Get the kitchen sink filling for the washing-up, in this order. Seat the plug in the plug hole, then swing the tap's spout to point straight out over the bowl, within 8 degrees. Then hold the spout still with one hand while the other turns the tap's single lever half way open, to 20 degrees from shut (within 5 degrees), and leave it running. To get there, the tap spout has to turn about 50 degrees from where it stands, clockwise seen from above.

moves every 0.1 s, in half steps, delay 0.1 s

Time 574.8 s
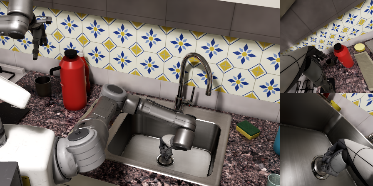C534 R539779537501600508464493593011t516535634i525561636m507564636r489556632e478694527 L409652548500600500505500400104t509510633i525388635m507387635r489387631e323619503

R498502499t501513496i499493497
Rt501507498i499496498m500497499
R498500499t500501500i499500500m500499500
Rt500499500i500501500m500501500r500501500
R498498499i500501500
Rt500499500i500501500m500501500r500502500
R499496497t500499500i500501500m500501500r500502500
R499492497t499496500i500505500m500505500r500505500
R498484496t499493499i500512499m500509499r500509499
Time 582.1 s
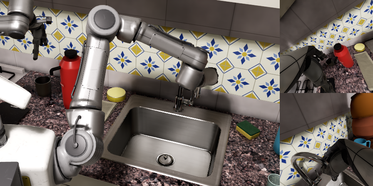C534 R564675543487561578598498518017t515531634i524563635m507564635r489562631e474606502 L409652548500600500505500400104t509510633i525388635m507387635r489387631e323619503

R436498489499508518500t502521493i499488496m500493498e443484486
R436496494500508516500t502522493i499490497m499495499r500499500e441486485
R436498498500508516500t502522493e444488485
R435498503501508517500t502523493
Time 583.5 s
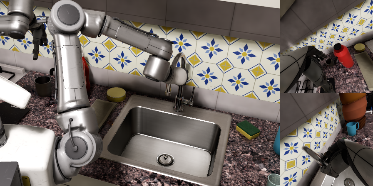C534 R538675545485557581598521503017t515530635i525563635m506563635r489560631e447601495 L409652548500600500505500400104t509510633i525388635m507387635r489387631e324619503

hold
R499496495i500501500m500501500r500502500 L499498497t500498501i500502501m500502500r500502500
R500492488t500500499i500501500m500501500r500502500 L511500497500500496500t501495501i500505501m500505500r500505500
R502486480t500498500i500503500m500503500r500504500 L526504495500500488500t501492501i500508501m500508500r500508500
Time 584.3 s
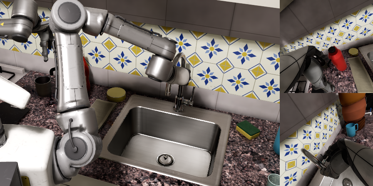C534 R539671539483557581597522505032t514524635i525572635m506572635r489570631e450597492 L420654547514599500505499400082t511498634i525401636m506399635r489398631e327622506

R546516514491470499500t500499500 L596524495501500463500t502490500i500506500m500511500r500511500
R554530530490466497500 L595524497501502463500t502491500i500510500m500505500r500505500e533542530
R558540542494464494500t500501500 L594526499499502462500t500497500i500511500m500505500r500505500e533548530
R561544551498466492500t501504500i500498500m500498500r500498500 L593528498502502462500t500497500i500505500e539558533
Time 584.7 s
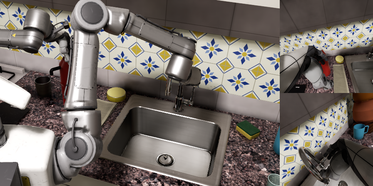C534 R548674542467562571594522525043t514521634i525580635m506580635r489580631e468597493 L442659545539592499504498400062t512487634i525406635m506412635r489411631e335630512

R565546555501466491500t501505500i500495500m500495500r500495500 L593530498502502462500i500505500e540566534
R565546558503466490500 L592530499502502462500t500497500i500501500e544572531
R564548560506466490500t500505499i500498500m500499500 L592532502502504462500t500491499i500506500m500503500e550584530
R562546561507466488500t500501500i500499500m500499500 L593534505500506461500t500501500i501500500m500501500e549594527
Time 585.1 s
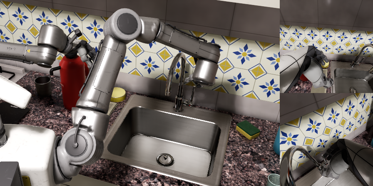C534 R564687555451566557583517552033t514526634i525576635m506575635r489576631e498612500 L467666545565576499501497400054t513484634i525413635m506414635r489414631e347647520

R556544557510468487500t500503500i500498500m500499500e585592526 L592536507500506461500t500501500i500501500e555600521
R547544554512470488500t500508498i499495499m500497499e567610536 L590538505499506462500i500499500m500499500e559606515
R532544552511472490500t500499500i500499500m501500500e552616538 L592540507499508462500e563612508
R514544546511474490500i500501500e540608531 L594540508499512462500t500501500e568614499
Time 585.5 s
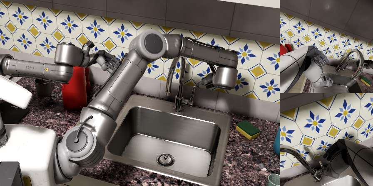C534 R575696565444567549570508571028t515529634i525574635m506574635r489575631e511628504 L486672546581558495496497400052t513483634i525415635m506415635r489414631e357662523

R501538533509480494500e522584522 L593540505500514465500e572612492
R492526521506488494500e509560520 L592538502499516467500e575604480
R491510511m499500500e502534513 L585532498499518471500
R493502503 L575528496500520477500e572558474
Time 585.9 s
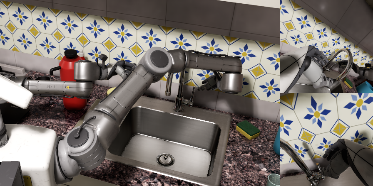C534 R577705573440568542558500582032t515527634i525574635m507575635r489575631e516646510 L511681547593534483482497402053t513484634i525415635m506415635r489414631e375687519

R497498498502500501500 L557520495501516482500e550526479
R497496498 L535512496500510488500e536506487
L515506498e521502492
L501500498501500498500
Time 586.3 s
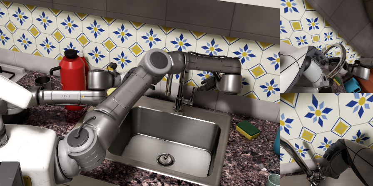C534 R577705574440568542558500582032t515527634i525574635m506575635r489575631e516646510 L521685546593524473472500404053t513484634i525415635m506415635r489414631e382690517

hold
hold
hold
L499498497
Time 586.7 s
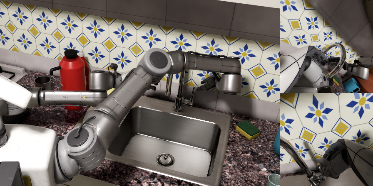C534 R577705574440568543558500582032t515527634i525574635m506575635r489575631e516646510 L522685546593523473472500404053t513484634i525415635m506415635r489414631e383690516

L498496496
L498494496
hold
L498498496
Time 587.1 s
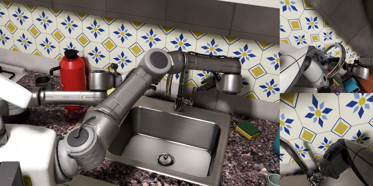C534 R577705574440568543558500582032t515527634i525574635m506575635r489575631e516646510 L522685546593523473472500404053t513484634i525415635m506415635r489414631e383690516

L498498496
hold
R496500500500498500500t500501500r500498500 L504500498t501496500i500503500m500504500r500503500
R492504502500494500500t500506499i500497500m500499500e507526504 L515504498t501495500i500505500m500505500r500505500e522486495
R487512506502490501500t500501500i500499500e508540507 L527506498i500505500m500505500r500505500e531480488
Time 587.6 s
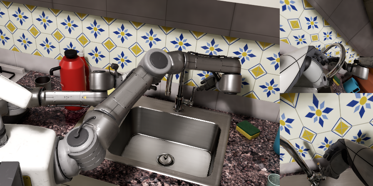C534 R576706574439568541556500583030t515528634i525574635m506575635r489574631e516647510 L524685546593523473472500404048t513481634i525417635m506418635r489416631e385689516

R481520512502484504500t500503500i500498500e512552507 L535508493t501496500i500505500m500504500r500505500e539484486
R480520514502482504500t500508498i499496499m500497499e516556505 L535506488i500502500m500501500e541488483
R481520512501484503500t499500500i500499500m501500500e519550500 L527506490500500500500t501491498i500505499m500503499e534494483
R482516510501486503500i500501500m500499500e518542497 L518502490t500499500i500502500m500503500r500502500e526496488
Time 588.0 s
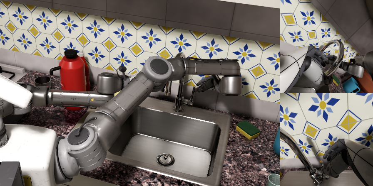C534 R572711577433566534546501589021t516534633i524570635m506573635r489573631e518656512 L532687544593523472472500404039t514476634i525422635m506421635r489421631e392686513

R484510507502490501500e516536496 L508500491t500497500i500505500m500505500r500505500e521494489
R488506504502492501500t500501501i500498501m500497501r500496500e516528496 L505500489t500499501r500505500
R492506502502494501500t500503500i500496500m500496500r500495500 Li500505500m500505500r500505500
R495502501502496501500t501504500i500495500m500495500r500495500 L500498493t501497500i500505500m500505500r500505500
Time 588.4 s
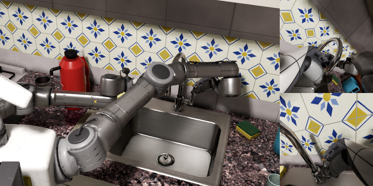C534 R570713579430565530539500592023t515531634i525570636m506571636r489570631e520661511 L533688543593523473472500404030t515473634i525427635m506426635r489426631e394686512

R496500500t501504500i500494500m500494500r500495500 Lt501496500i500505500m500505500r500505500
Ri500495500m500495500r500495500 L497498493i500499500m501500500r500505500
Rt501503500i500495500m500495500r500495500 Lt501497501i500499500m500499500r500505500
Rt501504500i500494500m500495500r500495500 Lt501496500r500505500
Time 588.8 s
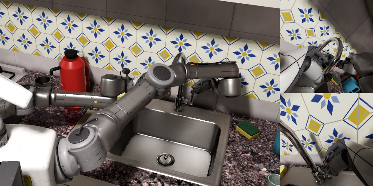C534 R570714580429565529539500592014t516535634i525565636m506565635r489565631e521662511 L533688543593523473472500404026t515470634i525427636m507428636r489431631e394686512

Ri500495500m500495500r500495500 Lt501496500r500505500
Rt501504500i500494500m500495500r500495500 Lt501495500r500500499
Rt500499500i500494500m500494500r500494500 L500498496t501496500r500500499
Rt500504499i500498499m500499499r500494500 L501498494t501496500
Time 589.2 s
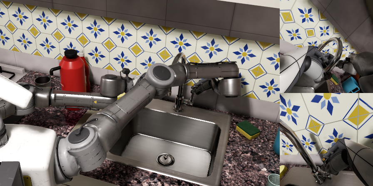C534 R570714579429565529539500592006t516536635i525558636m506560636r489558632e521661511 L534688543593523473472500404021t516464634i525426636m506427636r489432631e394686512

Rt501512496i499495497m500497498 L501498494t501496500
Rt502520493i498492495m500496496 L500498496t501496500
Rt502521493i498491496m500494497 Lt500501500i500502500
Rt502520493 Lt500494498i499506499m500503499
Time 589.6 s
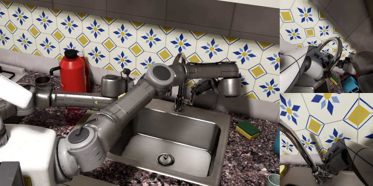C534 R570714579430565529539500592004t517538634i525557635m507560635r489554632e521661511 L534688542593523473472500404019t516462635i525426636m506427636r489432631e394686512

Rt502519493 Lt501486495i499510497m500506498r500502499
Rt502519493m499493497 Lt502481493i499512497m500507498
R498496496503498499500t503527489i497487494m499491496 Lt502482493i499512497r500503499
R496496491505496499500t503529487i497485493m499490495 Lt501482493i499512497r500502500
R494498487508496498500t503529487r500499500 Lt501483494
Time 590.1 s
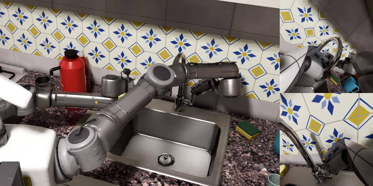C534 R570714579429564529538499593003t517540634i525557635m506560635r489554632e521662511 L534688542593523473472500404016t517460634i525428636m507428635r489433631e394686512

R493498484509496496500t502525490i497485494 Lt501482494
R493498481511496497500t502526488i495483492m500487494 Lt501482493r500502499
R492498479511494497500t502525489 Lt501482493
R492498479509494496500t502524489i496481491 Lt501482493
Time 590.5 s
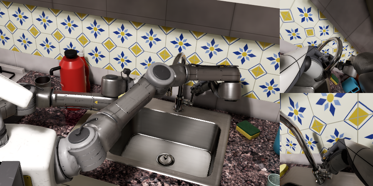C534 R569714577430564532534490593002t517542633i524559636m507562636r489553632e520661511 L534688542593523473472500404016t517461634i525429636m507429635r489433631e394686512

R494500480509494496500t502524489m499485493 Lt501482493
R492500479511494497500t502524489i496482492 Lt501482493
R492500479511494497500t502525489i491487494 Lt501482493
R493500481510494495500t502525489 Lt501482493
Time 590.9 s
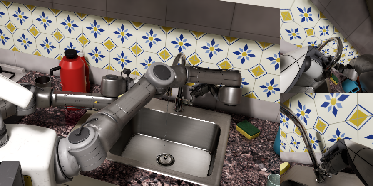C534 R568715575431564535531483593001t517542633i529556634m508563635r489553632e520660511 L534688542593523473472500404016t517461634i525429636m507429635r489433631e394686512

R494502480509494496500t502525489i494484493 Lt501482493
R494504480508494498500t502524489 Lt501482493
R494504480508496498500t502524489 Lt501482494
R494504482505496499500t502524489 Lt501482494
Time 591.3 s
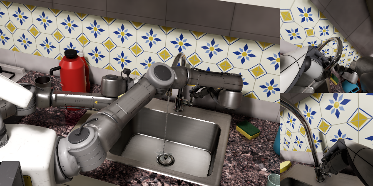C534 R567715572432563538527474593002t517542633i526557635m508563635r489553632e521660511 L534688542593523473472500404016t517461634i525429636m507429635r489433631e394686512

Rt502524489 Lt501482493
Rt502524489m498484494 Lt501482493
Rt502524489 Lt501482493
Rt502524489 Lt501482493
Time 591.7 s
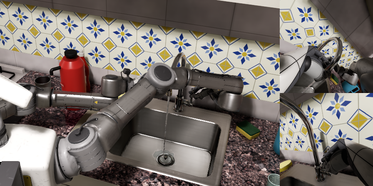C534 R567715572432563538526472593002t517542633i526557635m507563635r489553632e521661511 L534688542593523473472500404016t517461634i525429636m507429635r489433631e394686512

Rt502524489m498483493 Lt501482493
Rt502524489 Lt501482493
Rt502524489m499483493 Lt501482493
R498500492t501513496i497492497m501491497 Lt500491497i499506498m500503499r500501500
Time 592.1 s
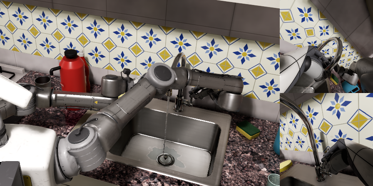C534 R567715572432563538525472593001t517542633i526557635m505563635r489553632e521661511 L534688542593523473472500404016t517460634i525428636m507429635r489433631e394686512

Rt500501500i500501500m501500500 Lt500501500i500501500m500501500r500501500
R501500491t500499500m501501500r500501500 L495496497i500499500m500499500r500499500
Lm500499500
R502496492t500499499i500499499m500500499r500502500 L492496498t500501500i500499500m500499500r500498500
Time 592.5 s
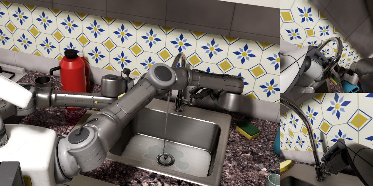C534 R567715571432563537525473593006t517541634i527560636m506566636r489553632e521661511 L534688542593523473472500404019t516462634i525427636m507427636r489433631e394686512

R506492490t500499500i499499499m500500499r500502500 L487494499m500499500r500498500
R514484485t499495500i499503499m500503500r500506500 L478492501t499505500i500496500m500496500r500495500
R523476481t498491501i499510499m500507500r500512500 L472492504t498512500i500493499m500492499r500491500
R532470470t498488501i498513498m500510500r500516500 L463490508t498515500i500491499m500490499r500488500
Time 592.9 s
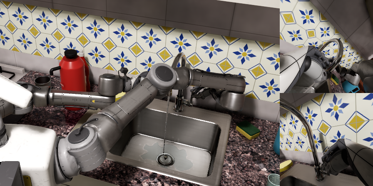C534 R569713570432563537525473593012t517538633i527566636m506568635r489557631e522661510 L531687543593523473472500404024t516465634i525424636m507424636r489429631e392686513

R540464457t498487501i498515498m500510500r500517500 L449486511t498515500i499490500m500489500r500488500
R542464450t498487500i498511500m500510500r500511500 L441484513t498513500i499489500m500489500r500488500
R539466447t498488500i499509501m500511500r500511500e540492461 L438482514t498512500i500489500m500489500r500489500
R532472454t498488500i500508501m500511500r500513500 L446484512t498512500i500489500m500489500r500489500e457502514
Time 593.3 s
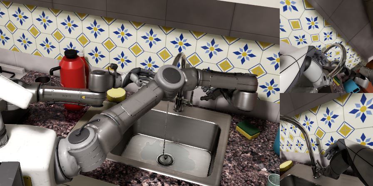C534 R578707561432563537525473593041t514523634i525581635m506580635r489576631e529659504 L520685546593523473472500404055t513482634i525412636m507411635r489414631e382685518

R522480467t498489500i500509501m500511500r500513500 L464490506t498512500i500489500m500489500r500489500e471510506
R511488481t498489500i500510500m500511500r500514500 L479494504t498511500i500489500m500489500r500489500e487510502
R502494492t499491500i500509500m500509500r500511500 Li500494500m500494500
Rm500504500 Li500498500
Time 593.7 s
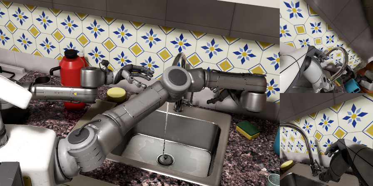C534 R583703555432563537525473593067t512510634i525592636m506594635r489592632e534657499 L513683548593523473472500404083t511497634i525397636m507397635r489400631e374686520

L498498496i500502500m500501500
Lm500502500
hold
L497498498
